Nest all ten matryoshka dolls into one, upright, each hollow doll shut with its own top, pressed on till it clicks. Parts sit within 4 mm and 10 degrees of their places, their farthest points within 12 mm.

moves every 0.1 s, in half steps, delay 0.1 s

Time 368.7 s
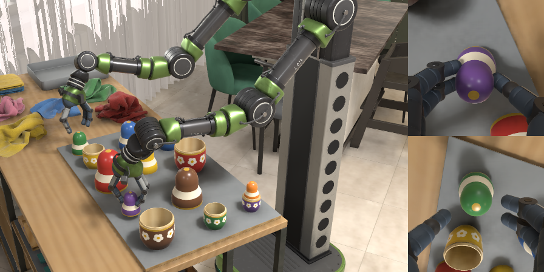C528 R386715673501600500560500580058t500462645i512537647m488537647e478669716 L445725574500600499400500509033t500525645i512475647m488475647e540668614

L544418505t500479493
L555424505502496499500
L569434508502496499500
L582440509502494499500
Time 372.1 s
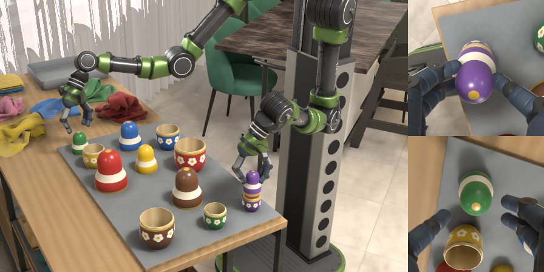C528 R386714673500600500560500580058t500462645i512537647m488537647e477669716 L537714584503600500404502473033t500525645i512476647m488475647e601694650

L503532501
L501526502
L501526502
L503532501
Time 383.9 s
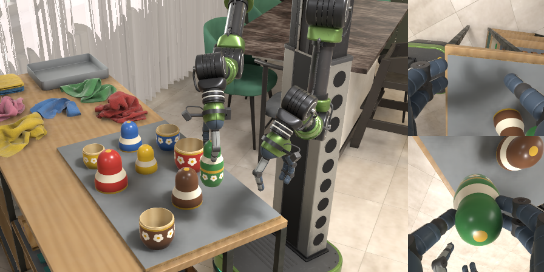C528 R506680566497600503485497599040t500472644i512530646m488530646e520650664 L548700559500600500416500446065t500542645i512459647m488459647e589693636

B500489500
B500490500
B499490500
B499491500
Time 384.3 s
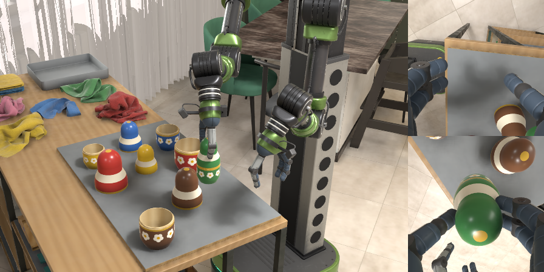C528 R504680570498600503485497599040t500472644i512530646m488530646e518650667 L546700563500600500416500446065t500542645i512459647m488459647e587693640

B500492500
B500494500
B500495500
hold
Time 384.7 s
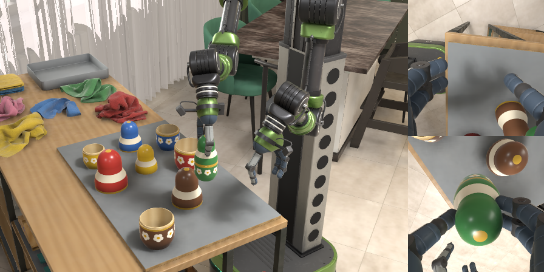C528 R502680573498600503485497599040t500472644i512530646m488530646e516650670 L544700566500600500416500446065t500542645i512459647m488459647e585693642

B500498500
hold
B500498500
B500497500
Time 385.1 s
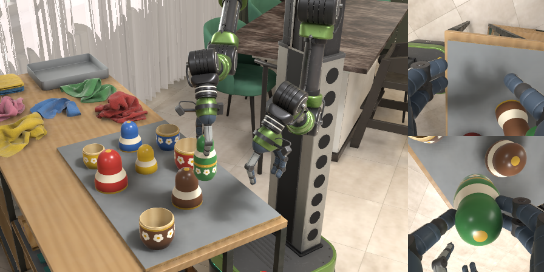C528 R501680574498600503485497599040t500472644i512530646m488530646e515650671 L544700567500600500416500446065t500542645i512459647m488459647e585693643

B500495500
B500493500
B500492500
B500491500
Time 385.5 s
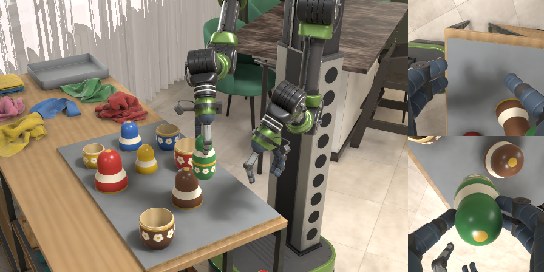C528 R500680575497600503485497599040t500472644i512530646m488530646e514650673 L543700569500600500416500446065t500542645i512459647m488459647e584693645

B500491500
B500490500
B500490500
B500489500
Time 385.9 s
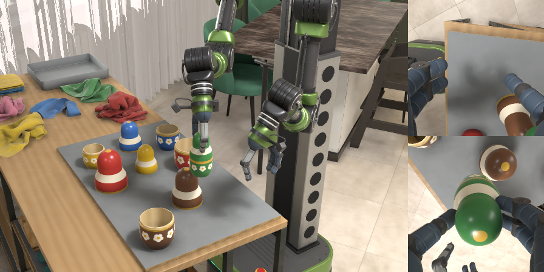C528 R498680579498600503485497599040t500472644i512530646m488530646e512650676 L541700572500600500416500446065t500542645i512459647m488459647e582693648

B500490500
B500490500
B500491500
B500492500
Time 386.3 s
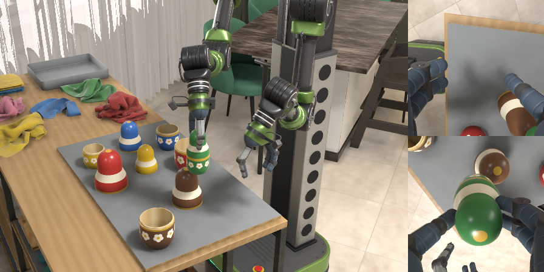C528 R496680583498600503485497599040t500472644i512530646m488530646e510650680 L538700576500600500416500446065t500542645i512459647m488459647e579693652

B500494500
B500496500
B500497500
hold
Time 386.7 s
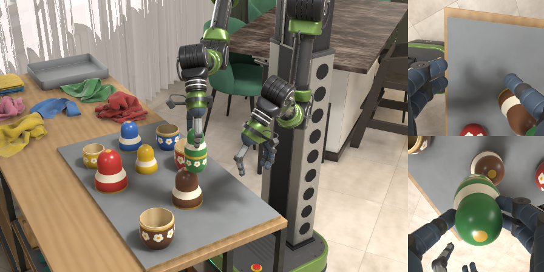C528 R494680585498600503485497599040t500472644i512530646m488530646e508650682 L537700578500600500416500446065t500542645i512459647m488459647e578693654

B500498500
B500496500
B500494500
R499496506 B499492500
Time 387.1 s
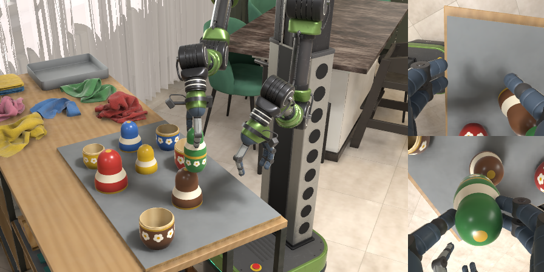C528 R494680585497600503485497599040t500472644i512530646m488530646e508650683 L536700579500600500416500446065t500542645i512459647m488459647e577693655

B499492500
B500493500
hold
hold
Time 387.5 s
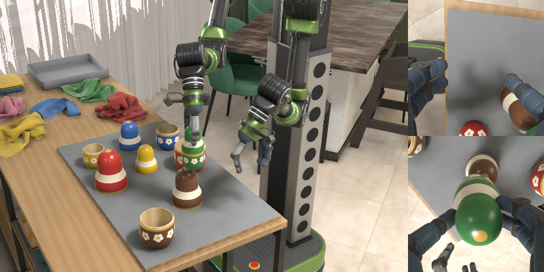C528 R492680589498600503485497599040t500472644i512530646m488530646e506650686 L535700582500600500416500446065t500542645i512459647m488459647e576693658

hold
hold
hold
hold
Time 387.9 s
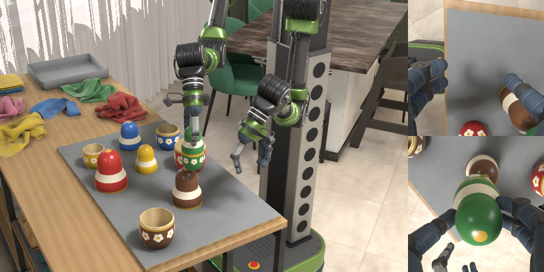C528 R492680588497600503485497599040t500472644i512530646m488530646e506650686 L535700581500600500416500446065t500542645i512459647m488459647e575693658

hold
hold
hold
hold
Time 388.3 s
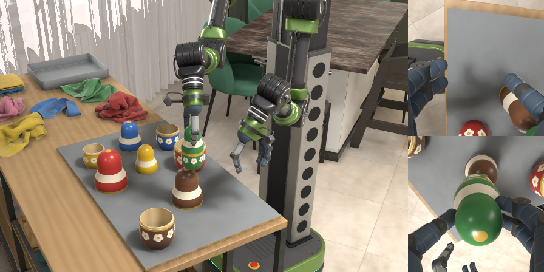C528 R492680589498600503485497599040t500472644i512530646m488530646e506650686 L534700582500600500416500446065t500542645i512459647m488459647e575693658

hold
hold
R484498515500502500500 L485500514500506500500
R464498528500506500500 L469502525500512500500
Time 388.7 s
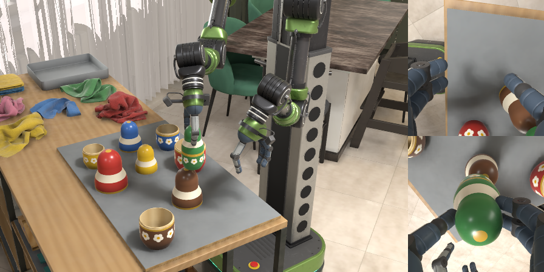C528 R492680588497600503485497599040t500472644i512530646m488530646e506650686 L535700582500600500416500446065t500542645i512459647m488459647e575693658

R437500546500510500500 L445506543500520500500
R415502560500514500500 L426508555500526500500
R399504572500518500500 L412510567500530500500
R389502579500520500500 L402510573500534500500
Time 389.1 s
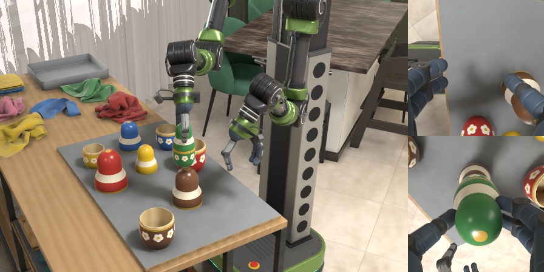C528 R483680594498600503490497599040t500472644i512530647m488530646e502654689 L527701587500600500411500455066t500542645i512459647m488459647e575693660

R386502581500520500500 L398512578498536501500
R384502582500520500500 L396512579499538503500
R384502582500520500500 L396514579501536502500
R384504582500522500500 L395512577501536502500
